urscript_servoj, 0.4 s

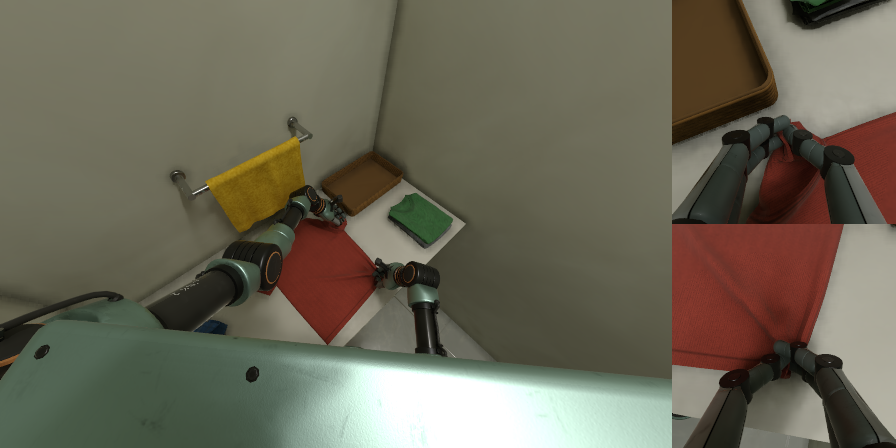R joints -14 -9 101 12 -70 19, 413 -118 22, 31 32 -89, 88 -45 15, 0, tips 0 -1 145, 12 -3 145, -12 9 148. L joints 37 -8 34 28 -55 11, 639 30 37, 28 -51 -81, -93 -37 -8, 0, tips 0 7 146, 12 -2 147, -12 -6 147. Torso joints 842. Base. Head 5 57. Camera 122 6 790, 54 5 -84, 9 -100 0
servoj([-0.2379, -0.1532, 1.7634, 0.2111, -1.2172, 0.3381]) # right
rq_move(255) # right
set_thumb([0.000, -0.001, 0.145]) # right
set_index([0.012, -0.003, 0.145]) # right
set_middle([-0.012, 0.009, 0.148]) # right
servoj([0.6493, -0.1463, 0.5926, 0.4968, -0.9523, 0.1899]) # left
rq_move(255) # left
set_thumb([0.000, 0.007, 0.146]) # left
set_index([0.012, -0.002, 0.147]) # left
set_middle([-0.012, -0.006, 0.147]) # left
set_torso([0.842])
set_base([0.000, 0.000, 0.0000])
set_head([0.0867, 0.9946])

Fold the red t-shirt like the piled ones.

servoj([-0.2373, -0.1519, 1.7538, 0.2141, -1.2184, 0.3400]) # right
set_thumb([0.000, 0.027, 0.125]) # right
set_index([0.012, -0.022, 0.133]) # right
set_middle([-0.012, -0.019, 0.132]) # right
servoj([0.6504, -0.1464, 0.5908, 0.4972, -0.9517, 0.1895]) # left
set_thumb([0.000, -0.010, 0.138]) # left
set_index([0.012, 0.011, 0.141]) # left
set_middle([-0.012, 0.007, 0.141]) # left
set_base([0.000, 0.000, -0.0003])
